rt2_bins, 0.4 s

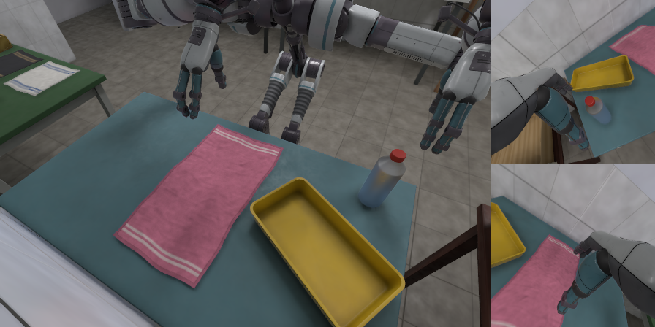R 750 57 298, 1 0 -100, 100 0 1, 119, tips 21 -14 152, 30 130 154, 6 130 155. L 590 577 288, 1 0 -100, -100 0 -1, 119, tips 21 14 152, 30 -130 154, 6 -130 154. Base. Camera 1175 425 676, -55 -34 -76, -49 87 -3

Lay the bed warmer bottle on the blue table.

0 128 128 128 128 128 128 0 128 128 128 128 128 128 128 128 128 128 128 128 128 128 128 0 128 128 128 128 128 128 128 128 128 131 128 128
